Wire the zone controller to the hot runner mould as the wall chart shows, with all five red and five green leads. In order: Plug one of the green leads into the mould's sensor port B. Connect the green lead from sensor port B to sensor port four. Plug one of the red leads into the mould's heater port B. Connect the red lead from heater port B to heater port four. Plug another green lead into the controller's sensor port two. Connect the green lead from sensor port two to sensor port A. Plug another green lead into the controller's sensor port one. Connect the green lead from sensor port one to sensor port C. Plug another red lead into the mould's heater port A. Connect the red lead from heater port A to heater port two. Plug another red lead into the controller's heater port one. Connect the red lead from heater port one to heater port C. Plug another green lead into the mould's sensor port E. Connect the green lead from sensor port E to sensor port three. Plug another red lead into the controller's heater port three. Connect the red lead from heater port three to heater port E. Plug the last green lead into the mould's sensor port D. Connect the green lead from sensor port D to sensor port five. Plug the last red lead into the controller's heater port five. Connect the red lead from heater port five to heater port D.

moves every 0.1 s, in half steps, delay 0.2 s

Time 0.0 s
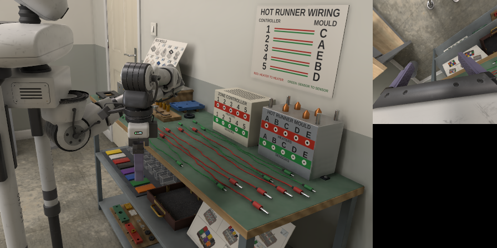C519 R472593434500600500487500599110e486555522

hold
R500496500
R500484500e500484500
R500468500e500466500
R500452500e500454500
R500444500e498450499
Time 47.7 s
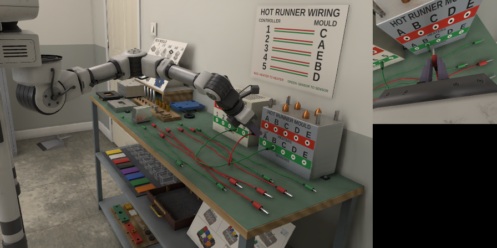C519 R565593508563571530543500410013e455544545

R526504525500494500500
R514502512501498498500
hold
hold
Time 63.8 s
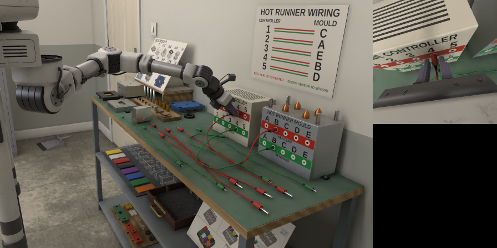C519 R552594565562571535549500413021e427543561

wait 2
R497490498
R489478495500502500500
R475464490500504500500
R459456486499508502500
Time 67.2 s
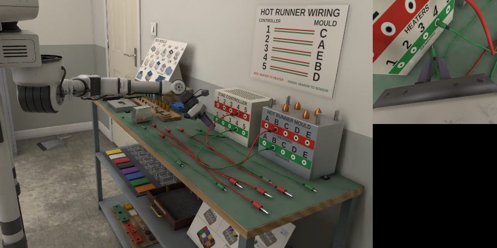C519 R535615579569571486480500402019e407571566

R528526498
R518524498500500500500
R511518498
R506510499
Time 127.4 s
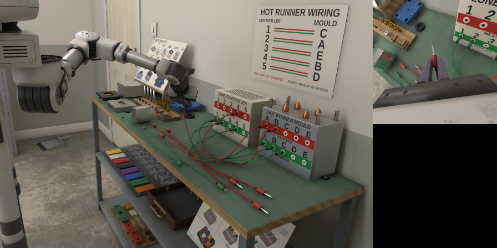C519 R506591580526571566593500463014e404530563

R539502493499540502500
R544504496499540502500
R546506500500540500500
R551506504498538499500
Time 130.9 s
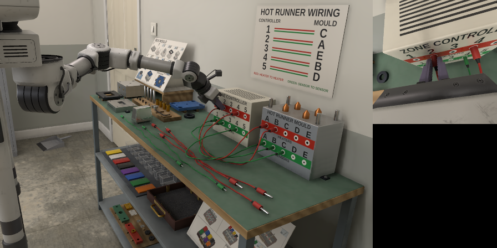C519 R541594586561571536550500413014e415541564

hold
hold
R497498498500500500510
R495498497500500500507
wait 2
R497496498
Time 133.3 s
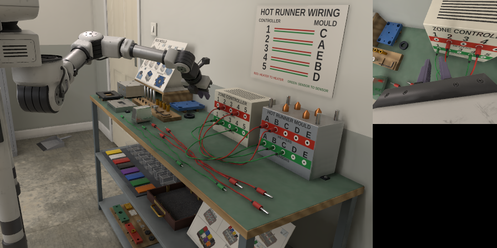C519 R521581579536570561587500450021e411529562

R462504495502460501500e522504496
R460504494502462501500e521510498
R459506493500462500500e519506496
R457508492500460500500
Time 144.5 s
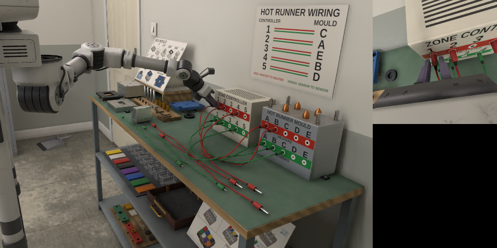C519 R535592595562571535549500413021e408539565

R480460438500526500500
R487468420499534502500
R498480411499538502500
R507486410498538499500
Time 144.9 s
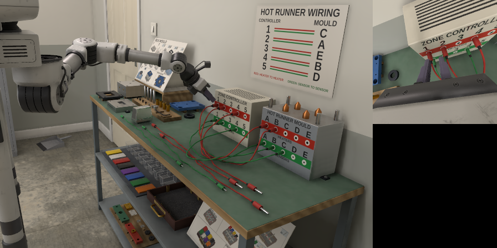C519 R530584585566571526536501407021e401535565

R515492408498538499500
R519496409499540502500
R522498406499540502500
R523500404500538500500
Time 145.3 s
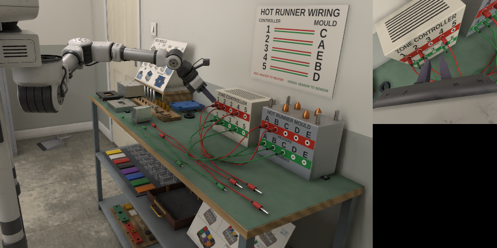C519 R532581567570571507510500400021e400538566

R521502403500538500500
R521504403500538500500
R520506402497538501500
R519506399497538501500
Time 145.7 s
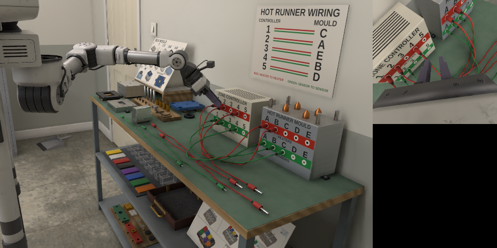C519 R536581547569571488482501402021e406542566

R516508399500538500500
R515508398500536500500
R514512395500536500500
R514518395500536500500
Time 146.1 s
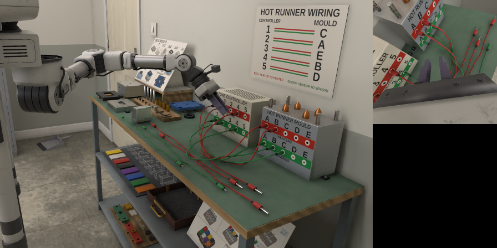C519 R539583526564571470456501410021e415548565

R514524395500536500500
R513532397499534502500
R515542398499532502500
R516552404500530500500
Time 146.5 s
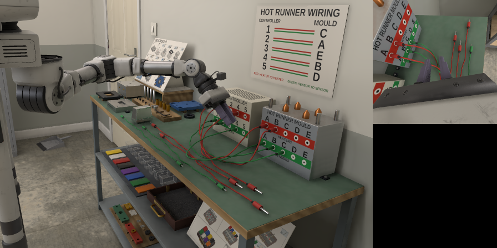C519 R542587504554571455435501424021e427553562

R517564412500528500500
R519572423500522500500
R517572441500516500500
R514566459498510499500
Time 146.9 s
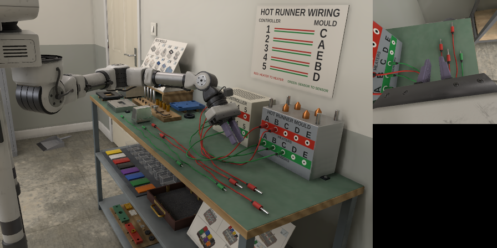C519 R545598485543571444421500439021e440562557

R511550474498506499500
R509536484
R505518493
R501506498
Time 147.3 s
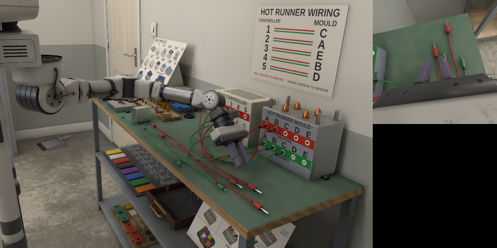C519 R548610477539571441417500445021e445568553

hold
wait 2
R505506493
R509514484
R514524476
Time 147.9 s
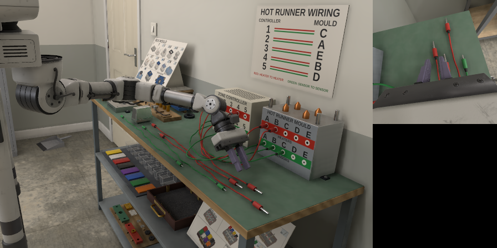C519 R548612476539571441417500445021e445569553

R519530472
R518532471
R516530477
R510524485
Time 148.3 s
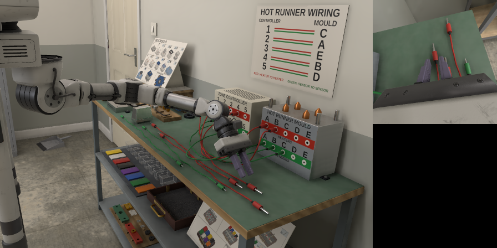C519 R552617471539571441417500445021e450571549

R506520492
R502512497
R501506498
R500502500
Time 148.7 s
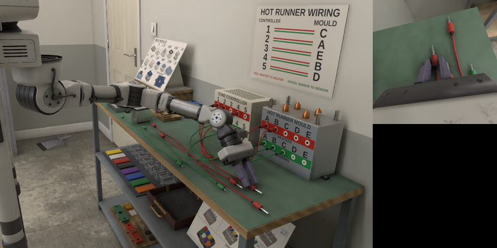C519 R554622468539571441417500445021e452574547

R500502500500500500479
hold
hold
hold
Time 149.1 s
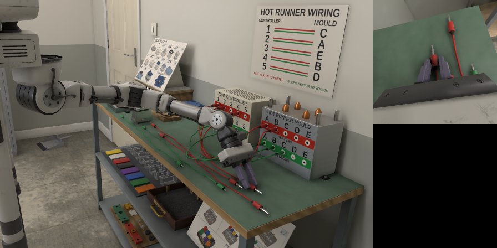C519 R554623468539571441417500445021e452574547

hold
hold
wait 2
R500490500
R500478500
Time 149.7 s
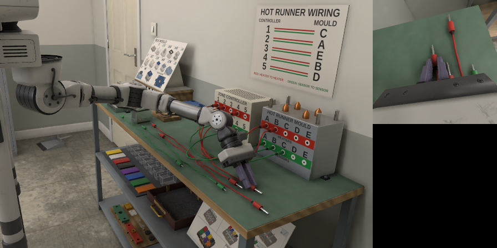C519 R554623468539571441417500445014e452574547

R499460502500494500500
R499446504500488500500
R502430508500480500500
R503422514500474500500
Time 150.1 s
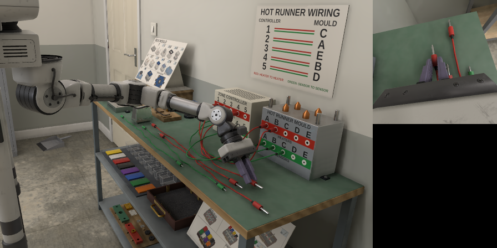C519 R554615469541571443419500441014e451569549

R505424518500466500500
R507434522501462498500
R508448523501462498500
R512460525500462500500
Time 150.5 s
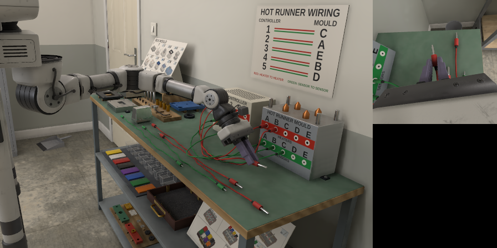C519 R554600472553571454434500425014e449553551

R515470527500460500500
R516476530500460500500
R516482530500460500500e504458488
R517486531500460500500
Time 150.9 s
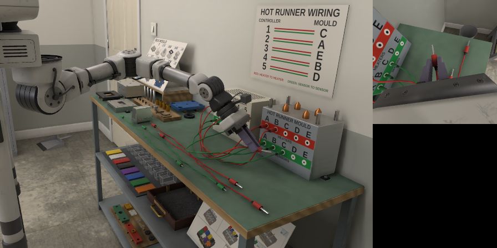C519 R557594477564571470457500410014e448542550

R518490530500462500500
R518494530500462500500
R519496533500460500500
R519496533501460498500
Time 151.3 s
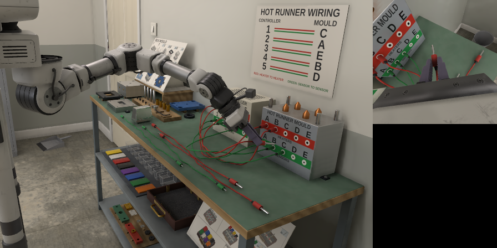C519 R561592484569571488483500401014e450537547

R520498531501460498500
R519500533500460500500
R520502534500462500500
R522504535502462501500
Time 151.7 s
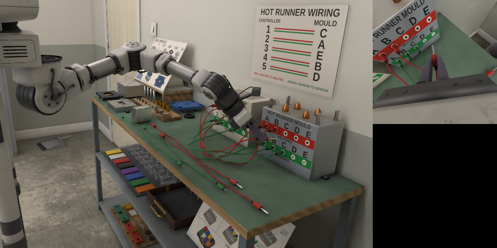C519 R565591490570571508512500401014e455537543

R525506534502462501500e533498467
R529506535500464500500e534500465
R531506536500468500500
R530508533500474500500
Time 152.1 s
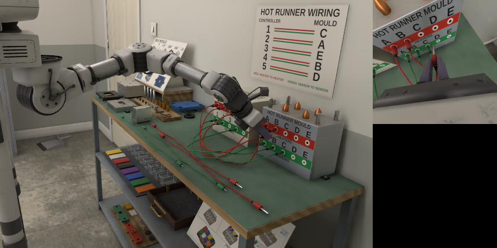C519 R570592498565571527538500407014e461537537

R529508525501484498500
R524506519501492498500
R513502509
hold
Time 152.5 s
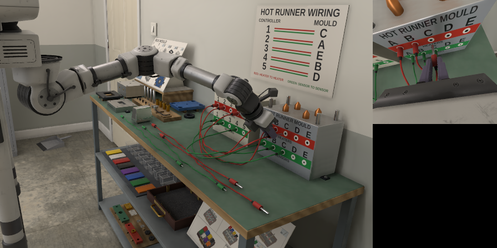C519 R576594503561571535550500413014e466539532

hold
hold
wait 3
R505500503499498502500
R511500505
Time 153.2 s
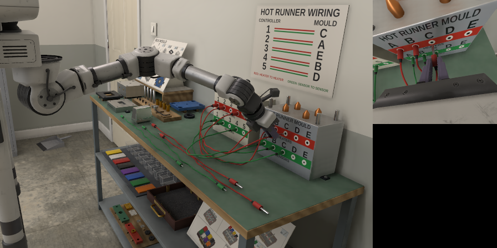C519 R577594504561571535550500413014e466539532

R513500506
R513502506
R516500509
R518500510
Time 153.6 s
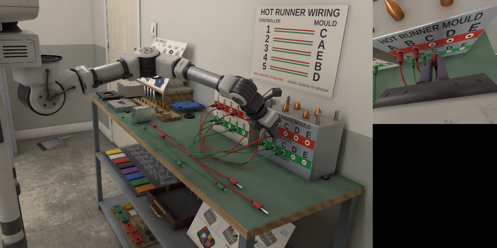C519 R579594505560572535551500414014e467540531

R521500512
R523500513
R526500515
R524500514
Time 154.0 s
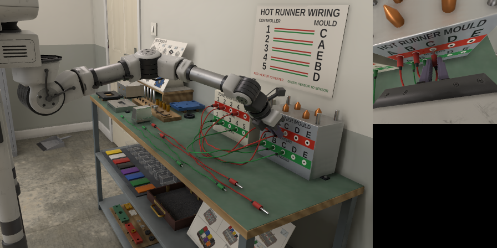C519 R583594507560572535551500414014e469541529

R527502517
R525502517
R516500511501500498500
R513500509
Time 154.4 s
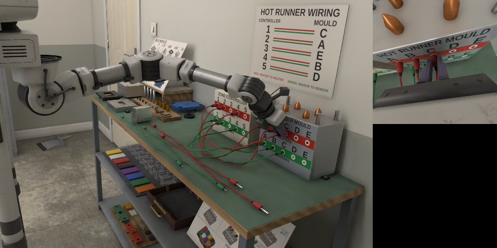C519 R585594508559573535551500414014e470542528

R507500505
R497500501
hold
R497500501
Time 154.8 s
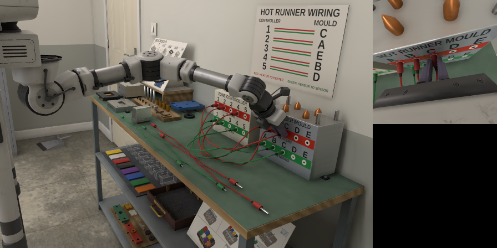C519 R585594508559572535551500414014e470542528

hold
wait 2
R497500501500500500510
R497500501500500500505
hold
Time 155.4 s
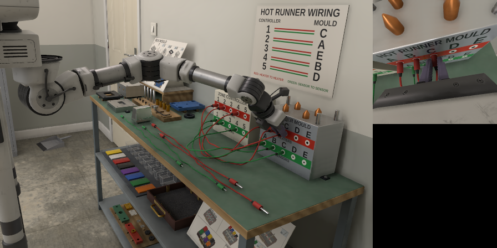C519 R585594508560572535550500414014e469542529

hold
hold
hold
hold
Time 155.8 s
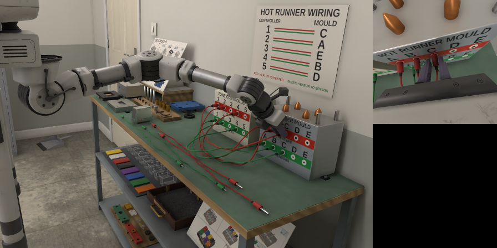C519 R585594508560572535550500414019e469542529

hold
R495488497
R488474492500502500500
R473460483500510500500
R457456478500520500500
R447460475500530500500
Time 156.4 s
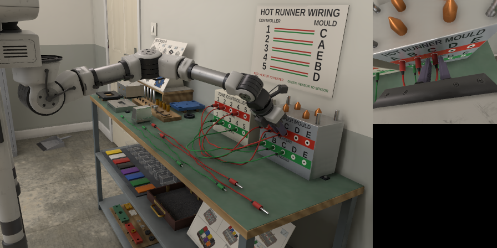C519 R582590507561572533548500412019e467539531

R444470476500536500500
R447480475499540502500
R450488477499542502500
R452494481500542500500
